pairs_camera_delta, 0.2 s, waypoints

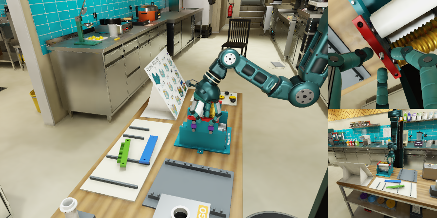R 162 36 896, 6 85 53, 97 -17 16, 33, tips 0 -25 153, 21 12 153, -22 13 152. Base. Camera 603, -3 -88 -47

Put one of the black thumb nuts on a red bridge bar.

position x=+0 y=-4 z=-2 grip=-1 thumb thumb_x=+0 thumb_y=-1 thumb_z=+0 index index_x=+0 index_y=+0 index_z=+0 middle middle_x=+0 middle_y=-1 middle_z=+0 | base forward=+0 left=+0 turn_left=+0.0
